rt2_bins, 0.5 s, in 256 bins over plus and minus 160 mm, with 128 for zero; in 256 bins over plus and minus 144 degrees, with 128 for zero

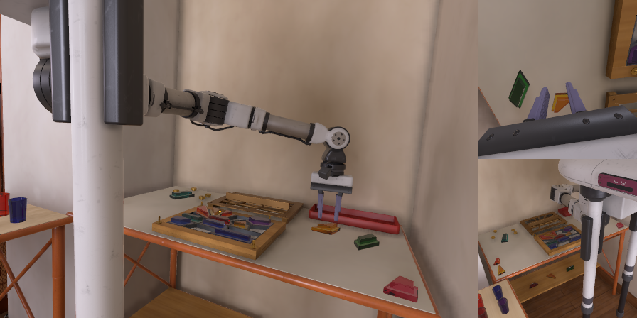R 693 -421 75, 1 0 -100, 5 100 0, 33. Base. Camera -113 -375 297, 96 28 -10, 29 -96 6

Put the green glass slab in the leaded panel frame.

0 134 54 121 128 128 98 177 128 128 128
